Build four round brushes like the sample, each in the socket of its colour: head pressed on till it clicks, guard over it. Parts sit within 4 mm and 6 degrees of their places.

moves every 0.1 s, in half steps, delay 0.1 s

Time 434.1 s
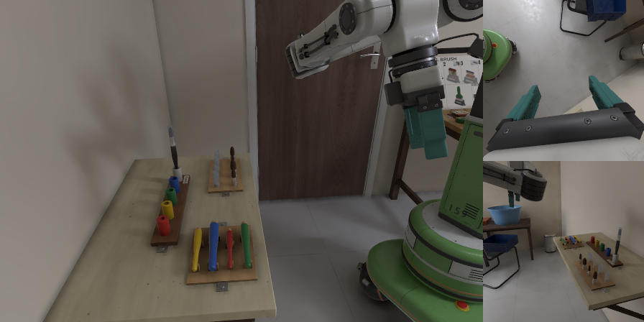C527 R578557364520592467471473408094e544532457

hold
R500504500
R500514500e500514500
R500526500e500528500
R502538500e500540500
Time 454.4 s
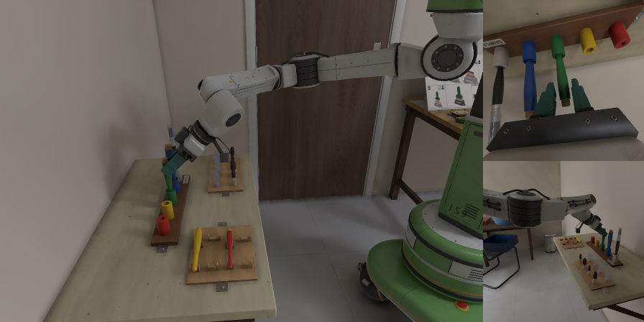C527 R447599434426567496506499400032e551548493

R518484500498502500500
R536472496493506497500
R544476478479518490500
R544492459465530483500
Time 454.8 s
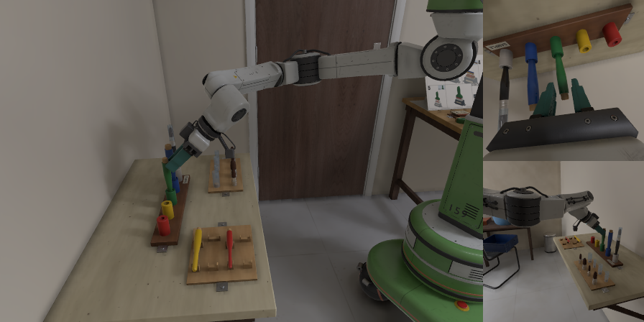C527 R452595434427568495502495400032e552547496

R538502450456536479500e496534481
R529506454452534478500
R523512458450530477500
R519512459447526475500
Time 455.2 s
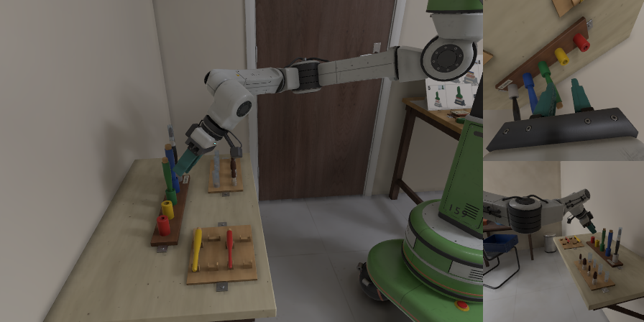C527 R460596424437576488475465410032e551553493

R518512461446522471500
R517510465447518467500
R515510468451514464500
R513510468456512459500
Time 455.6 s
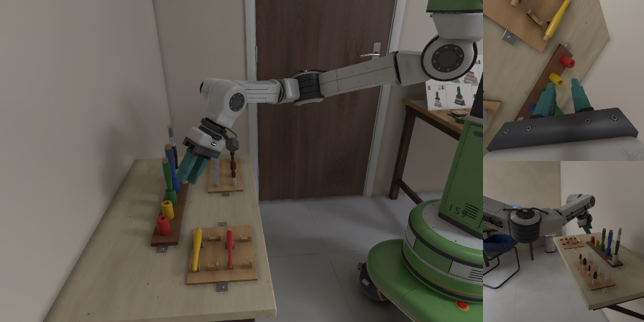C527 R463598416451581467451443434032e553561490

R513510468461512454500
R515510468464512449500
R515512468470516447500
R515516466475518446500
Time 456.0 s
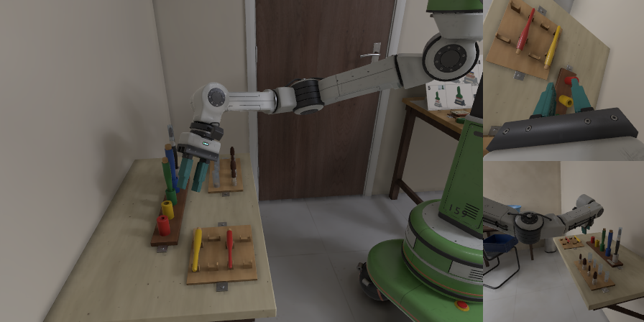C527 R466601409477581446425450457032e551566483

R516518463479522445500
R516522461484528446500
R515528460486532450500
R513536460489534453500
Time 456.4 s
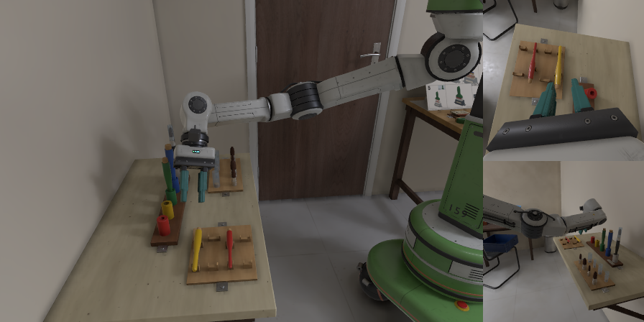C527 R470605401498577437405480478032e547565471

R510542471492526467500
R506540482496516482500
R503524493
hold
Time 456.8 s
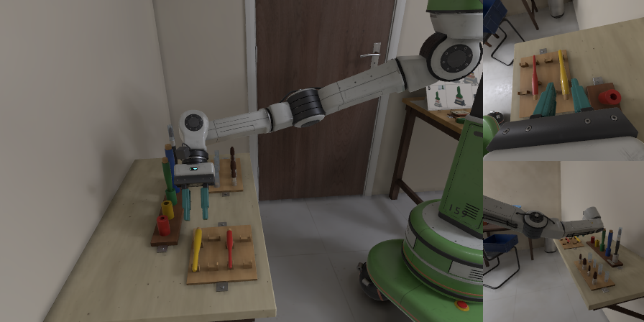C527 R471613395504574433400500494032e547569464

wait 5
R500498500
hold
hold
hold
R500518500
R500538498
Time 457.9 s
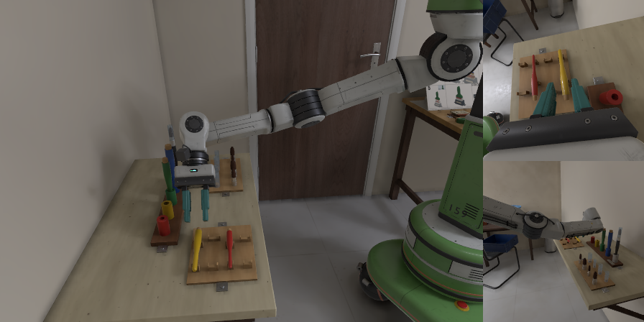C527 R472614395503574433400500495032e547569464

R502542498
R500532500500502500468
R500520502
R500508500
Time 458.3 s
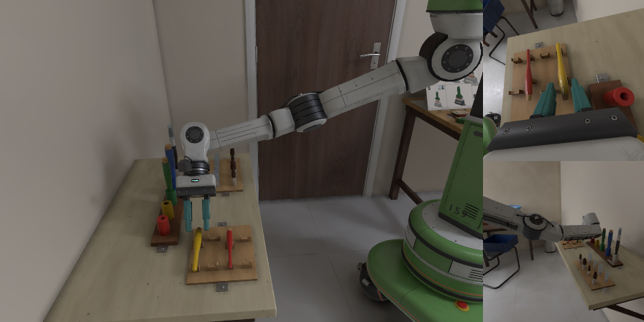C527 R471622395503574433400500495032e547571461

R500502500
hold
hold
hold
